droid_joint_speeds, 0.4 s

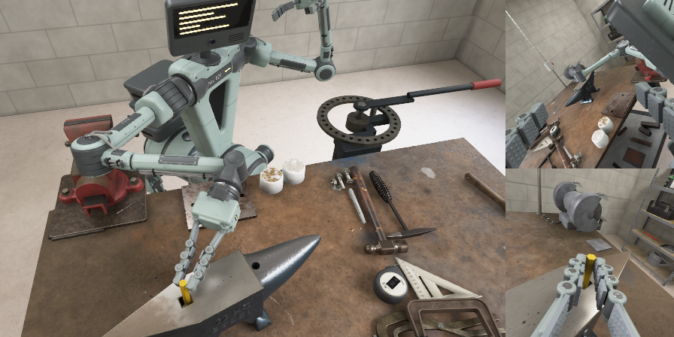R joints 135 75 -128 102 -154 102 -91, 528 -665 197, 19 -95 -25, -98 -20 1, 13. L joints 64 36 9 125 -58 81 -12, 325 112 375, 6 -100 -7, -94 -4 -34, 116. Torso joints 287. Camera 802 -882 782, -38 61 -69, 85 53 0

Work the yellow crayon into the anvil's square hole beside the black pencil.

[-0.04, 0.01, -0.01, 0.01, -0.01, -0.01, 0.04, 1.00, 0.00, 0.00, 0.00, 0.00, 0.00, 0.00, 0.00, 0.00, 0.000]
